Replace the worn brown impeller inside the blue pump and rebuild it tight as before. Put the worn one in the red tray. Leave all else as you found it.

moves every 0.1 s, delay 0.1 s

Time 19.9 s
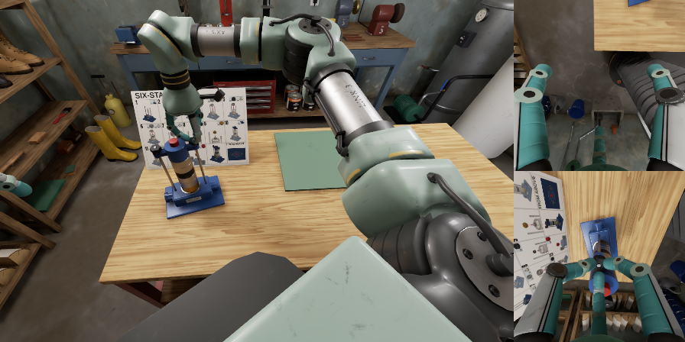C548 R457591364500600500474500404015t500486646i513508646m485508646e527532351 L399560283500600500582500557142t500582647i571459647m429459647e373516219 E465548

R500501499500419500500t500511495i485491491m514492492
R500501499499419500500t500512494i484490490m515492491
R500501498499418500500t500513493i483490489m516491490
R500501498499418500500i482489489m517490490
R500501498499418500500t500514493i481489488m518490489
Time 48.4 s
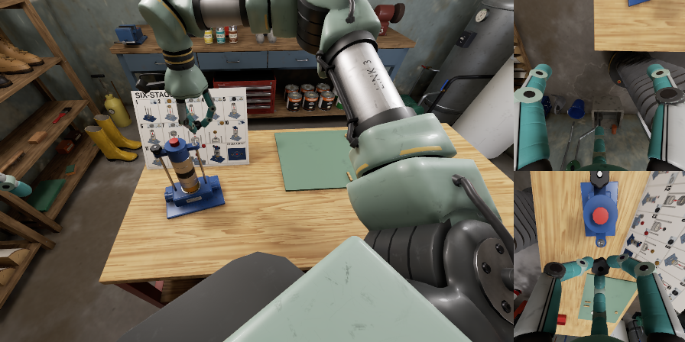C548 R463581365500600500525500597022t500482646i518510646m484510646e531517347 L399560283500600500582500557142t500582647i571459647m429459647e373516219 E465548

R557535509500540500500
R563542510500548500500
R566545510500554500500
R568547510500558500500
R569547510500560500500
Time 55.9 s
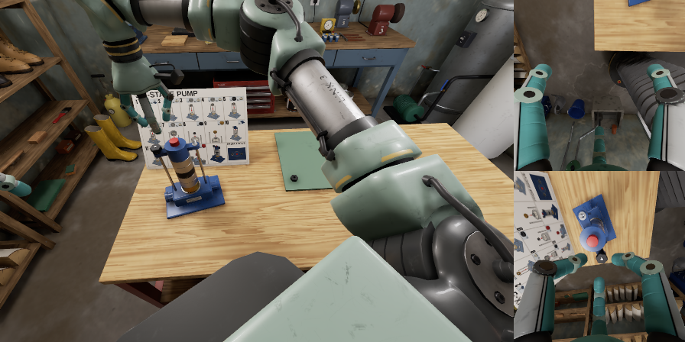C548 R438575357501600500441500419042t500471647i525515646m475514646e507524341 L399559283500600500582500557142t500582647i571459647m429459647e373516219 E465548

R489531497500507501500
R495530498500506501500
R499521498
hold
R502504499
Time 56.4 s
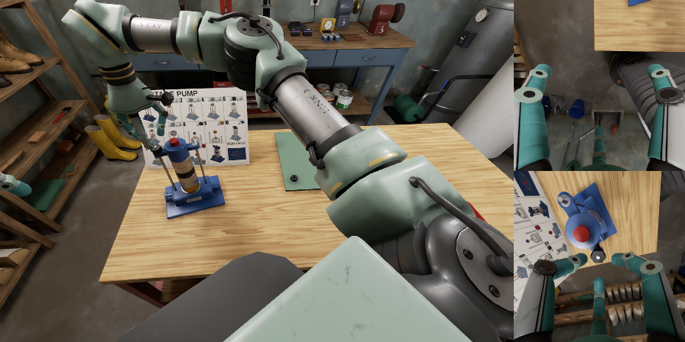C548 R433585355500600500435500424042t500471647i525515646m475514646e502531341 L399559282500600500582500557142t500582647i571459647m429459647e373516219 E465548

hold
hold
hold
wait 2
R503499499
R504499500
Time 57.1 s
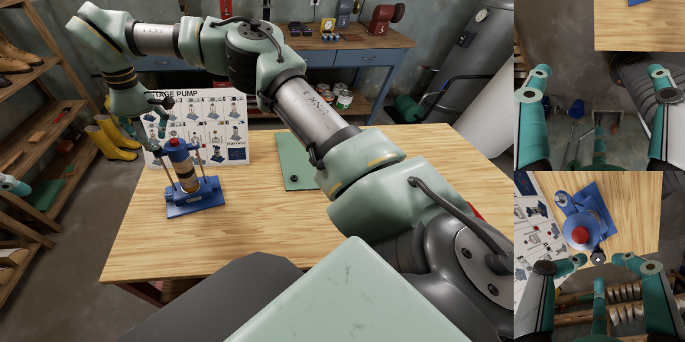C548 R432587355500600500434499425042t500471647i525515646m475514646e502532341 L399559282500600500582500557142t500582647i571459647m429459647e373516219 E465548

R504499500
hold
hold
hold
R502502499500520500500t500505500i496498500m504498500
R502505500500539500500
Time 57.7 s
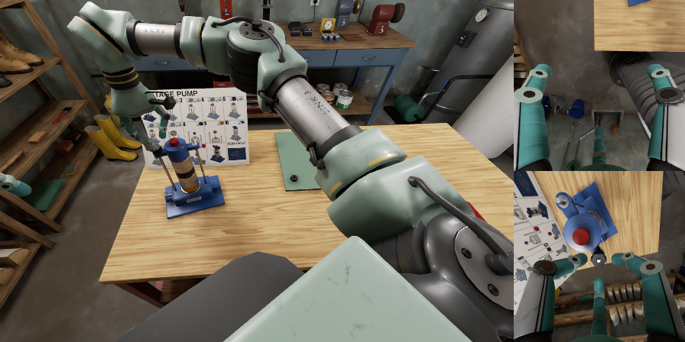C548 R433587356500600500434499425042t500471647i525515646m475514646e503532342 L399559282500600500582500557142t500582647i571459647m429459647e373516219 E465548

R502507500500555500500t500505500i496498500m504498500
R502507500500561500500t500505500i496497500m504498500
R502508500500564500500t500505500i496497500m504498500
R502508499500561500500t500505500i496497500m504498500
R501505499500545500500t500505500i496498500m504498500
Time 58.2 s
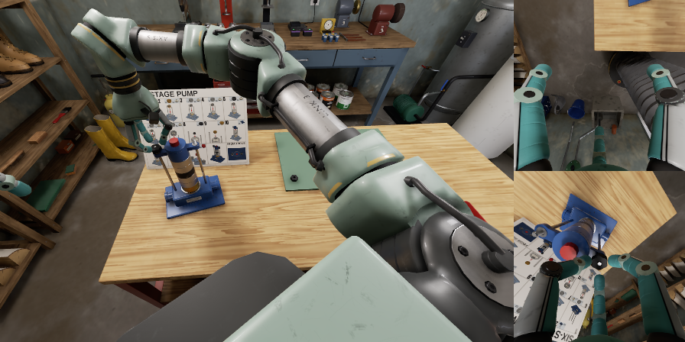C548 R433590356500600500402500480028t500479647i520511647m481511647e503535342 L399559282500600500582500557142t500582647i571459647m429459647e373516219 E465548

R502503499500526500500t500505500i496498500m504497500
Rt500505500i496498500m504497500
R502499499500500500500t500500499i498499500m499500500
R502500499500478500500t500506497i493496496m507495496
R501500499500454500500t500508497i491495496m509494496
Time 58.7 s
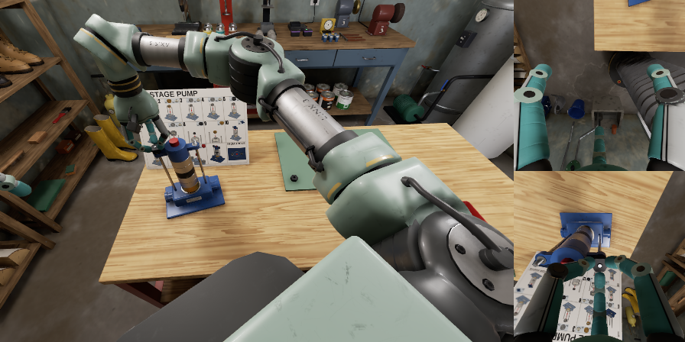C548 R433591356500600500402500519019t500484647i516509647m484510647e503537343 L399559282500600500582500557142t500582647i571459647m429459647e373516219 E465548

R502500500500436500500
R502500499500426500500t500505498i492495496m509496496
R502500499500423500500t500506497i491494495m510495495
R502501499500421500500t500507496i490493494m511494494
R502501499500421500500t500508496i489493494m513494494
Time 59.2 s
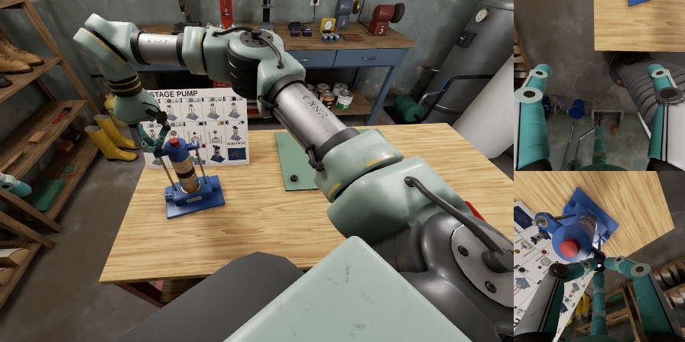C548 R433591356500600500416500446014t500487646i514509646m485508646e503535342 L399559283500600500582500557142t500582647i571459647m429459647e373516219 E465548

R502501499500420500500t500509496i488492493m514493493
R502501499500420500500t500510495i487492492
R502501499500420500500t500511495i486491492m516492492
R502501499500421500500t500512494i484491491m517492491
R502501499500421500500i483490490m518491490
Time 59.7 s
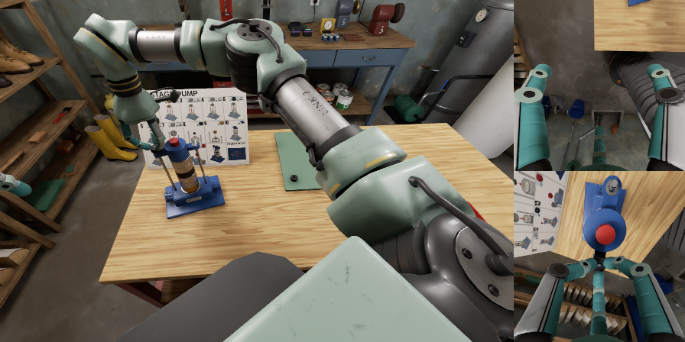C548 R433591356499600500506500400014t500487646i514508646m485507646e503532342 L399559283500600500582500557142t500582647i571459647m429459647e373516219 E465548

R502501499500421499500t500513493i482490489m518490489
R502501499500421499500t500514492i481489488m519490488
R502501499500420500500t500515492i480489488m521489488
R502501499500420500500
R502501499500420500500
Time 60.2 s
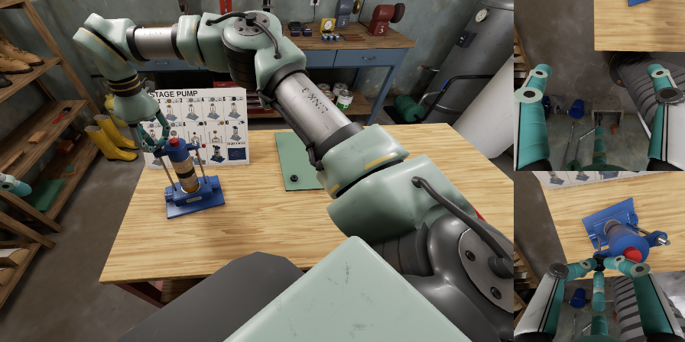C548 R433591356500600500590500456014t500487646i514508646m485507646e502529341 L399560283500600500582500557142t500582647i571459647m429459647e373516219 E465548

R502501499500421500500
R502501499500421500500
R502501499500421500500
R502501499500420500500
R502501499500420500500
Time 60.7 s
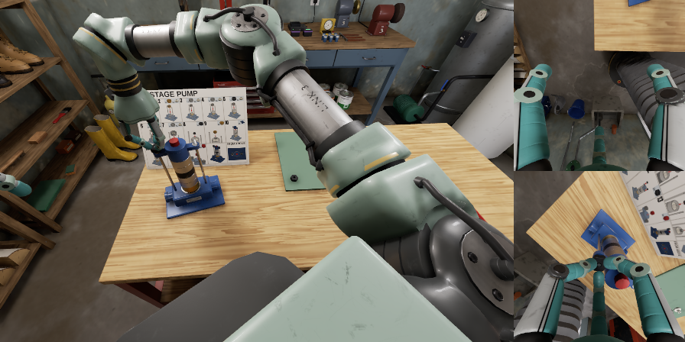C548 R433591356500600500583500556014t500487646i514508646m485507646e502527340 L399559283500600500582500557142t500582647i571459647m429459647e373516219 E465548

R502501499500420500500
R502501499500421500500
R503501499500421500500
R503501499500424500500
R503501499500444500500
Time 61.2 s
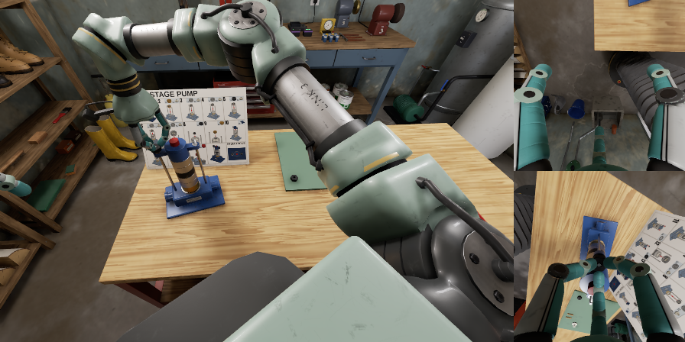C548 R433591356500600501492499600014t500487646i514508646m485507647e502526339 L399559283500600500582500557142t500582647i571459647m429459647e373516219 E465548

R503502499499467500500
hold
hold
hold
hold
